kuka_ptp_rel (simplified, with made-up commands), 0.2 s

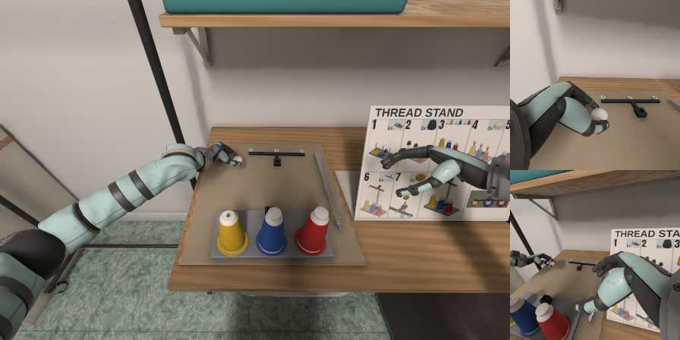R joints 24 53 25 130 109 -96 90, 459 -258 1005, 8 76 -64, 99 -11 0, 60, tips 13 3 105, 18 75 105, 3 76 105. L joints 63 42 -46 90 52 -48 103, 670 55 857, 18 -74 -64, -97 -23 -1, 13, tips 13 -22 104, 13 -57 105, 5 -37 56. Torso joints 159. Base. Head 0 31. Camera 208 -1 1274, 71 0 -71, 0 -100 0

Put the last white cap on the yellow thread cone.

R: PTP_REL {A1 0.09, A2 0.17, A3 0.07, A4 0.06, A5 0.12, A6 0.00, A7 0.16}
R: GRIP(60.3)
L: PTP_REL {A1 -1.07, A2 5.93, A3 0.18, A4 9.79, A5 5.64, A6 -1.34, A7 -0.94}
L: GRIP(0.0)
L: SET_thumb({thumb_x 0.7, thumb_y -3.1, thumb_z -0.9})
L: SET_index({index_x 1.0, index_y 2.5, index_z -0.8})
L: SET_middle({middle_x 0.0, middle_y -0.5, middle_z -1.1})
